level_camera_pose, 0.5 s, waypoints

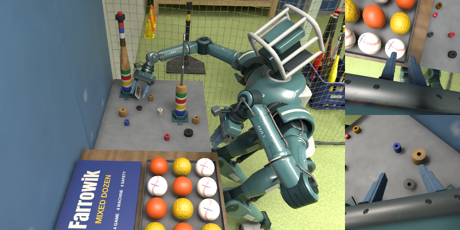R -161 918 1210, -35 71 -61, -86 1 51, 67. L 170 735 705, -42 91 0, 1 0 100, 24. Base. Camera 1030, 2 66 75, 100 -2 0
R460729552465571439414501551067 L543684426458591500501500600024 B500500500

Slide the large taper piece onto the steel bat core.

R441744545452571448426500568067
